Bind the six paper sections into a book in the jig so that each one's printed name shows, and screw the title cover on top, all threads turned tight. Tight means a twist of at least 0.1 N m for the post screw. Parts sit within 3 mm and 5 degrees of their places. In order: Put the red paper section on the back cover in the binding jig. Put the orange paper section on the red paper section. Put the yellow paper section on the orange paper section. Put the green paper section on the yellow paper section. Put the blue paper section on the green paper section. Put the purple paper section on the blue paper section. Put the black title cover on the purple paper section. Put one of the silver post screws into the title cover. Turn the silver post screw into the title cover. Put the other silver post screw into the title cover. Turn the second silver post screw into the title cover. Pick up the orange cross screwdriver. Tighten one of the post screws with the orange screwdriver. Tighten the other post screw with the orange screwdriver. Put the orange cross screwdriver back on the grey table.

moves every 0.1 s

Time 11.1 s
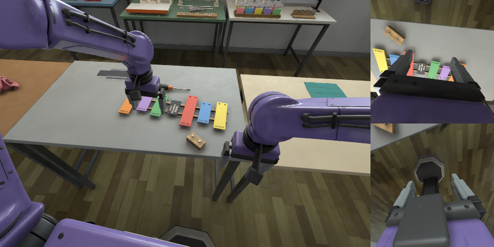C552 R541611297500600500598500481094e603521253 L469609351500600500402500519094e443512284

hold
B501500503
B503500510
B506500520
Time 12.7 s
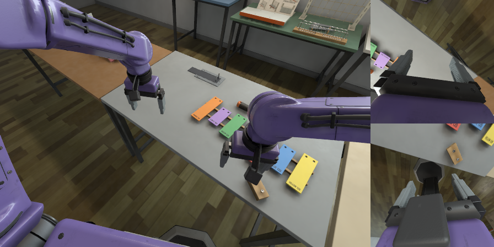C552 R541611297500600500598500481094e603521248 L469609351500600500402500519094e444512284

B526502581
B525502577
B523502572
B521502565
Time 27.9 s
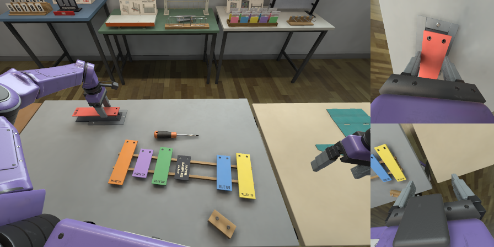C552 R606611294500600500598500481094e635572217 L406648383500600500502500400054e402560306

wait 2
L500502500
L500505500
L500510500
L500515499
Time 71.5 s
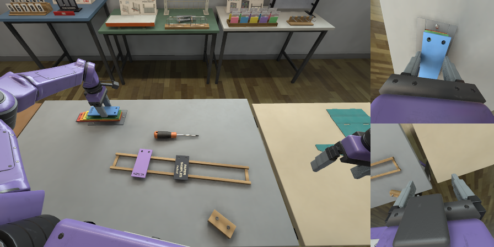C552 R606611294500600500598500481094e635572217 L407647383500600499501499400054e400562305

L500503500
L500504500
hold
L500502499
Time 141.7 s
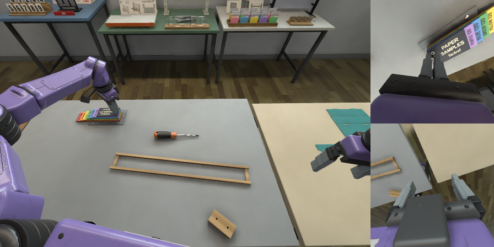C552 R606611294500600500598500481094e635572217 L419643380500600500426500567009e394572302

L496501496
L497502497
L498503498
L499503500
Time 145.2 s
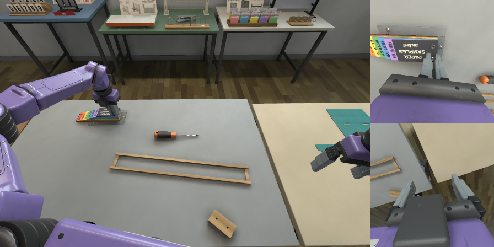C552 R606611294500600500598500481094e635572217 L418647380500600500597500475009e394570302

L500501500499578500500
L500501500499578500500
L500501500500578500500
L500501500500579499500e499501499
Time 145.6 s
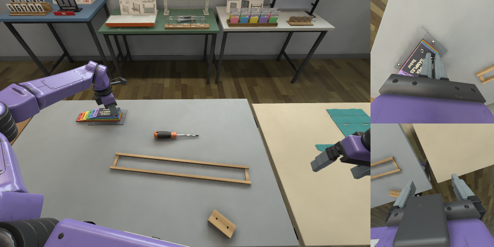C552 R606611294500600500598500481094e635572217 L418647380499600500542500409009e395569302

L500501500500579499500
L500501500499579500500
L500501500499578500500
L500501500500574500500
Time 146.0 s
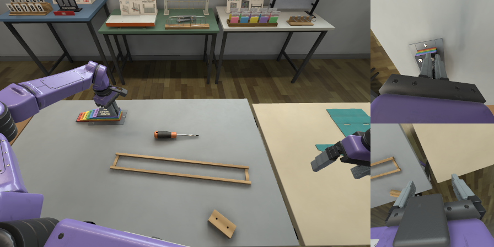C552 R606611294500600500598500481094e635572217 L418647380500600500454500411009e395568302

L500501500500553500500
L500501500500530500500
hold
hold
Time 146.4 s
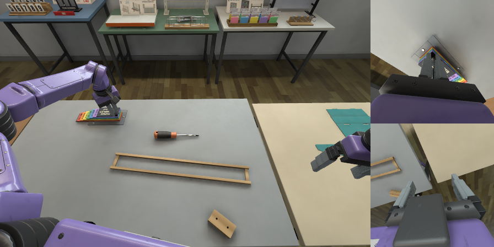C552 R606611294500600500598500481094e635572217 L418647380500600500419500441009e395568302

hold
hold
L500501500500474500510
L500500500500449500507
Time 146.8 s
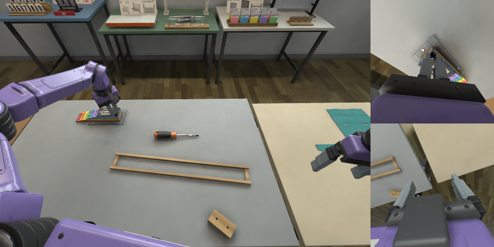C552 R606611294500600500598500481094e635572217 L418647380500600500419500442012e395568303

L500500500500429500500
L500499500500423500500
L500499500500422500500
L500499500500422500500
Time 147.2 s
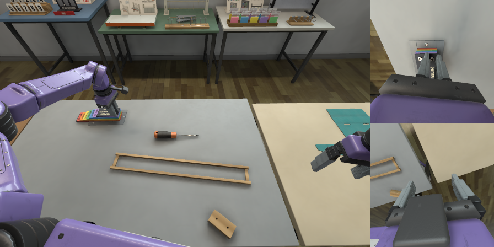C552 R606611294500600500598500481094e635572217 L418647379500600500493500400016e395568302

L500500500500422500500
L500500500500422500500e498506499
L500500500500422500500
L500500500500422501500
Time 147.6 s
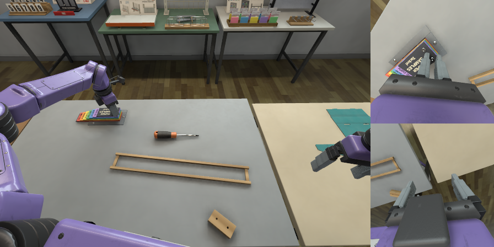C552 R606611294500600500598500481094e635572217 L418647380500600500573499432016e395570302

L500500500500421501500
L500499500500421501500
L500500500501421500500
L500500500501422500500
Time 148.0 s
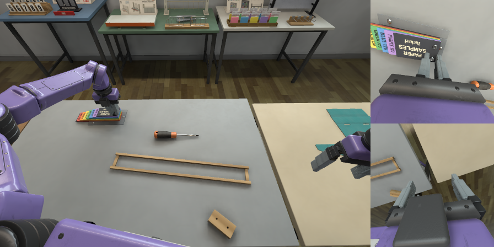C552 R606611294500600500598500481094e635572217 L418647380500600499599500515016e394570302

L500500500501422500500
L500499500500422500500
L500499500500421500500
L500499500500421500500
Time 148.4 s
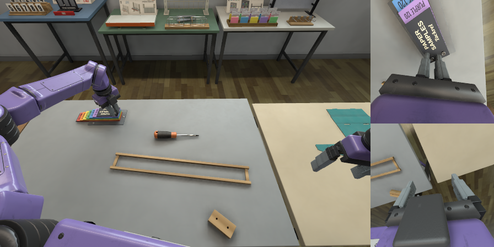C552 R606611294500600500598500481094e635572217 L418646380500600500551500586016e394571302

L500500500500421500500
L500500499500422500500e499506501
L500500499500422500500
L500500500500426500500
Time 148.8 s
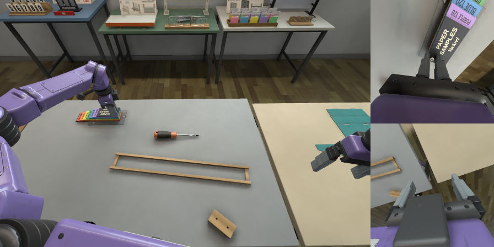C552 R606611294500600500598500481094e635572217 L418646379500600500464500593016e394573301

L500500500500446500500
L500500500500470500483
hold
hold
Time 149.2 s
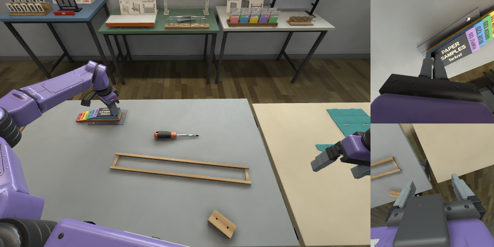C552 R606611294500600500598500481094e635572217 L418646379500600500425500566010e393573301

hold
L500500500500505500500
L500500500500525500500
L500500500499549500500
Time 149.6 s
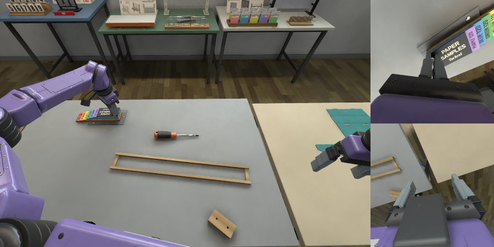C552 R606611294500600500598500481094e635572217 L418647380500600500430500571009e394573301

L500500500499568500500
L500500500500576500500
L500501500500578500500
L500501500500578500500
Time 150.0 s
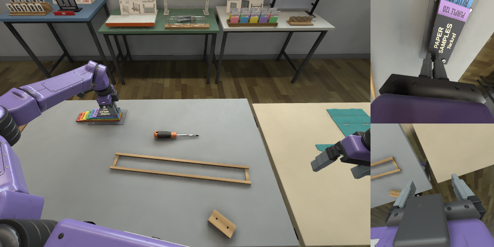C552 R606611294500600500598500481094e635572217 L418647380500600500503500600009e394572302

L500500500500578500500
L500500500500579500500
L500500500500579500500
L500500500500579500500
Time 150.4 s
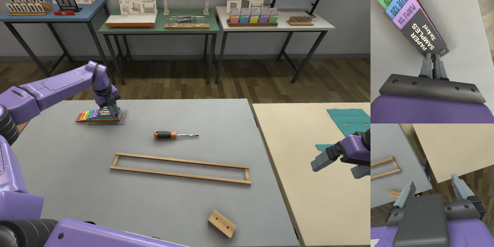C552 R606611294500600500598500481094e635572217 L418647379500600500580500560009e394570302

L500500500500578500500e501500502
L500500500500578500500
L500500500500578500500
L500500500500579500500
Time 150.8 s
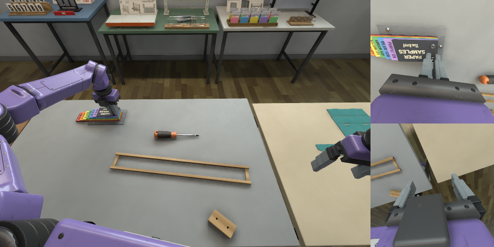C552 R606611294500600500598500481094e635572217 L418646379500600500597500476009e394570302

L500500500500579500500
L501500500500578500500
L501500500500578500500
L501500500499578500500
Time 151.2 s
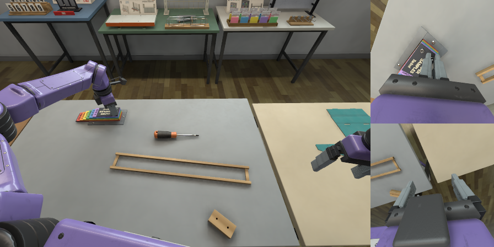C552 R606611294500600500598500481094e635572217 L418646379500600500542500409009e395569302

L501500500499579500500
L501500500499579500500
L501501500500579500500
L501501500500574500500
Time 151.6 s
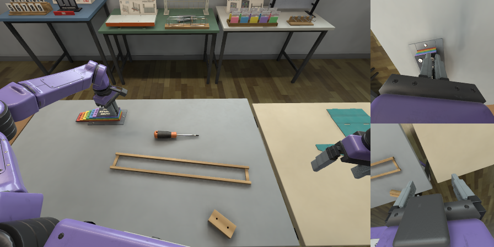C552 R606611294500600500598500481094e635572217 L418646380500600500455500411009e395568303

L501500500500553500500
L501500500499529500500
hold
hold
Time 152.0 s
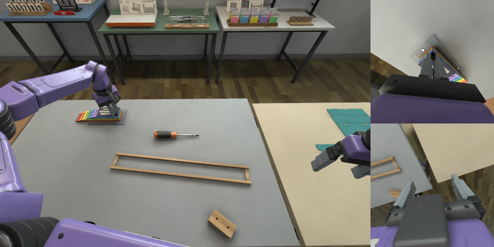C552 R606611294500600500598500481094e636572217 L418646380500600500419500441009e396567303

hold
L501500500500500500500
L501500500500487500510
L501500500500463500507e498506499
L501500500500440500500
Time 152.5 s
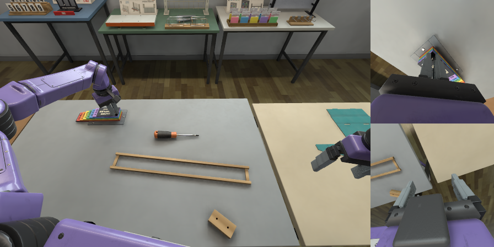C552 R606611294500600500598500481094e635572217 L418646380500600500427499432009e396567303

L501500500500426500500
L501500500501421500500
L501500500501420500500
L500500500501421500500
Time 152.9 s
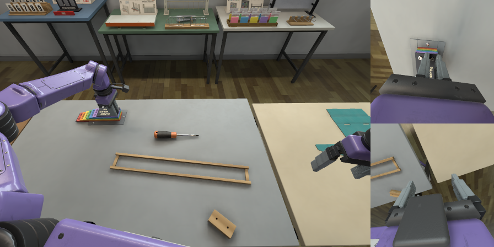C552 R606611294500600500598500481094e635572217 L419647380500600500503500400016e395569302

L499500500500421500500
L499500499500422500500
L500500500500421500500
L500500500500422500500
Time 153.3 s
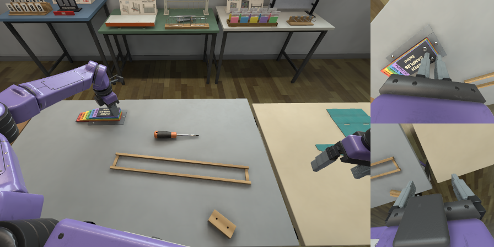C552 R606611294500600500598500481094e635572217 L418647379500600500580500440016e395570302

L500500500500421500500
L500500500500422500500
L500500499500422500500
L500500500500422501500
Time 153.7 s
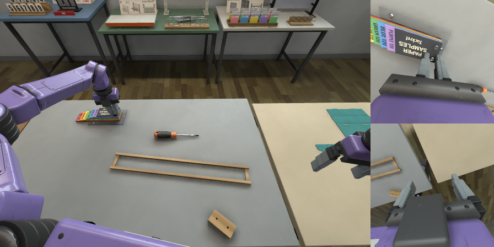C552 R606611294500600500598500481094e635572217 L418647380500600500597500525016e394570302

L500500500500421501500
L500500500500421501500
L500500500500421500500
L500500500500422500500e498505498
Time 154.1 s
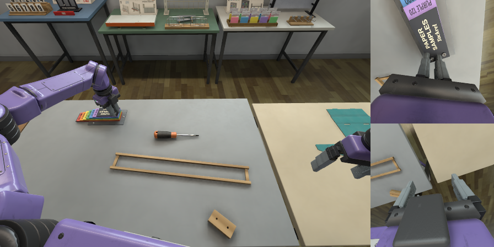C552 R606611294500600500598500481094e635572217 L418647380500600500550501586016e394571302

L500499500500422500500
L500500500500422501500
L501499500500421501500
L501500500500435500500
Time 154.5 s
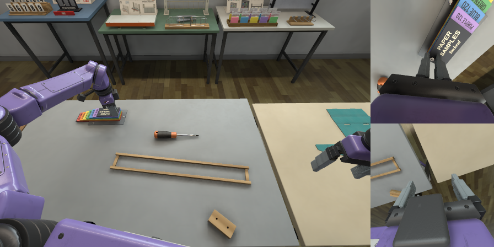C552 R606611294500600500598500481094e635572217 L418647380500600500454500589016e394573302

L501500499500459500500
L500500499500482500483
hold
L500500500500499500500
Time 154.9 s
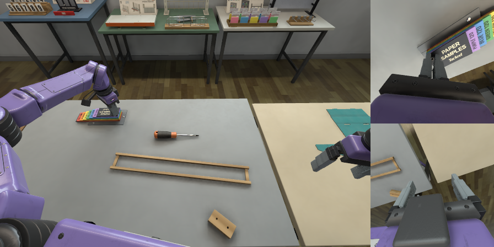C552 R606611294500600500598500481094e635572217 L419647379500600500425500567009e394573302

hold
L500500500500513500500
L500500500500537500500
L500500500500560500500
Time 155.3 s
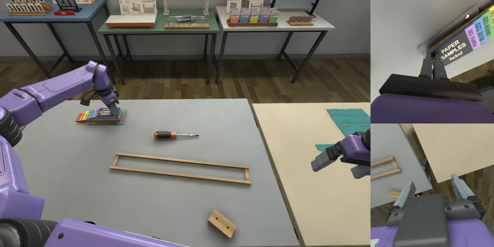C552 R606611294500600500598500481094e635572217 L418647379500600499435500576009e394573302

L500500500500573500500
L500500500500577500500
L500500500500578499500
L500500500500578499500
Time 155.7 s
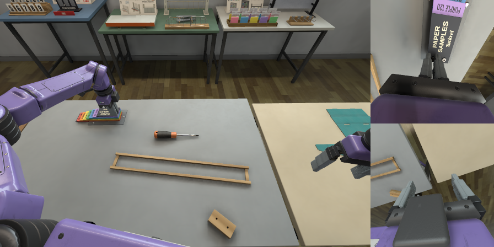C552 R606611294500600500598500481094e635572217 L419647379500600500514500599009e394571302

L500500500500579499500e499500499
L500500500500579500500
L500500501500579500500
L500500501500578500500
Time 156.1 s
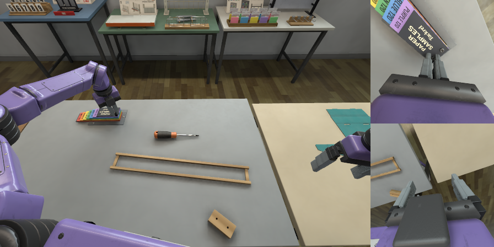C552 R606611294500600500598500481094e635572217 L419647379500600499586500551009e394571302

L501500501500578500500
L501500501500578499500
L501501501500579499500
L501501501500579499500
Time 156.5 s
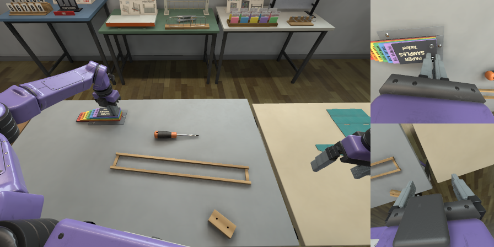C552 R606611294500600500598500481094e636572217 L418647380500600499594500465009e395570303

L501500500500579499500
L502500500500578499500
L502500500500578499500
L502500500500578500500
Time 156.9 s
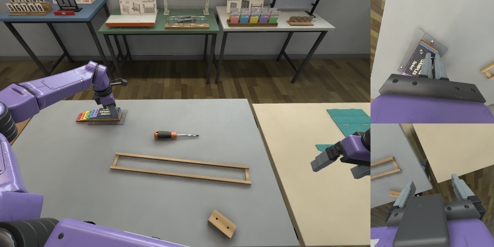C552 R606611294500600500598500481094e636572217 L418647379500600500542500409009e395569302

L502500500500579500500
L502500500499579500500
L502500500499579500500
L502500499499565500500
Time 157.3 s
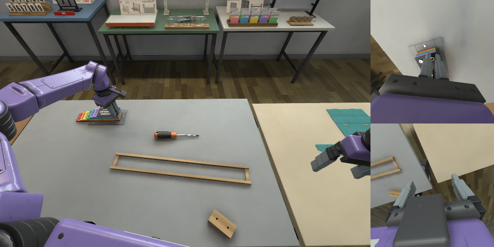C552 R606611294500600500598500481094e636572217 L418647380499600500445500416009e395568303

L502500499499541500500
L502500499499519500500
hold
hold
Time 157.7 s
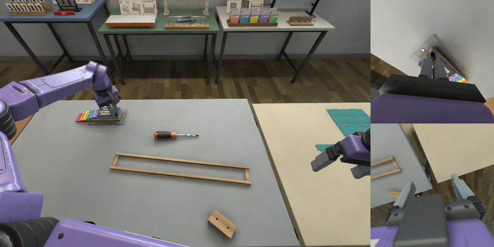C552 R606611294500600500598500481094e636572217 L418647380499600500419500442009e396567303

hold
L502500499500475499510e498504499
L502500499500450499507
L500500499500429500500
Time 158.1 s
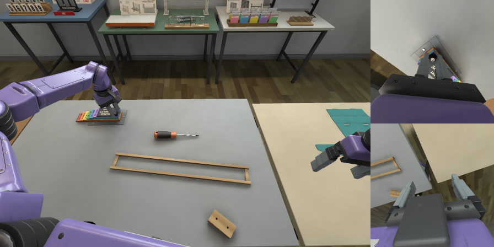C552 R606611294500600500598500481094e635572217 L419647380500600500433500426019e395568303

L500500500500423500500
L500500500500422500500
L500500500500421500500
L500500499500421500500
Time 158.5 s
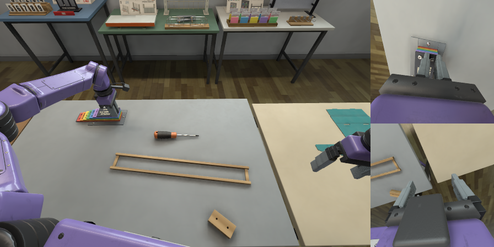C552 R606612294500600500598500481094e635572217 L419647379500600500514500401016e395569302

L500500500500421500500
L500500500500422500500
L500500500500422500500e498506499
L500500500500422501500
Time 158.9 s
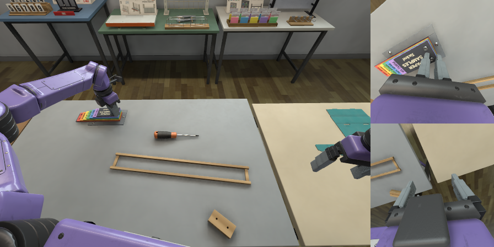C552 R606612294500600500598500481094e635572217 L419647379500600500586500450016e395570302

L500500500500421501500
L500500500500421501500
L500499500500421500500
L500499500500422500500
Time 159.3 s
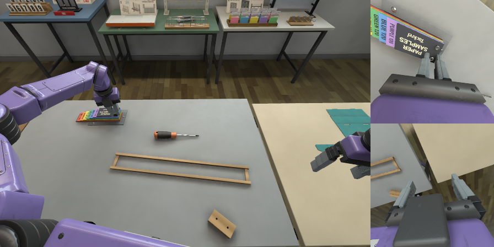C552 R606612294500600500598500481094e635572217 L419647380500600500593500536016e394571302

L500500499500422500500
L500500499500422501500
L500500499500422501500
L500500500500422501500
